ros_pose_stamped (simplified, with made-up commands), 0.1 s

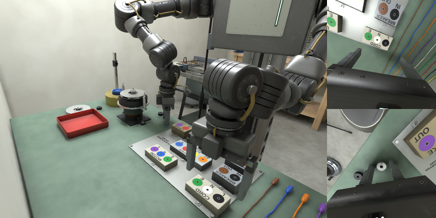R 378 -208 874, 0 0 -100, 67 74 0, 44. L 640 153 959, 0 0 -100, 0 100 0, 110. Base. Camera 956 278 1253, -69 -60 -40, -67 74 3
right_pose: {position: {x: 0.3776, y: -0.2080, z: 0.8736}, orientation: {x: -0.360, y: -0.933, z: 0.000, w: 0.002}}
right_gripper: {position: 0.0440}
left_pose: {position: {x: 0.6403, y: 0.1533, z: 0.9595}, orientation: {x: 0.000, y: -1.000, z: 0.000, w: 0.000}}
left_gripper: {position: 0.1100}
base: {forward: 0.0000, left: 0.0000, turn_left: 0.000}

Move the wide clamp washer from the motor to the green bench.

right_pose: {position: {x: 0.3782, y: -0.2084, z: 0.8879}, orientation: {x: -0.360, y: -0.933, z: 0.000, w: 0.001}}
left_pose: {position: {x: 0.6404, y: 0.1533, z: 0.9594}, orientation: {x: 0.000, y: -1.000, z: 0.000, w: 0.000}}
base: {forward: -0.0002, left: 0.0000, turn_left: 0.000}
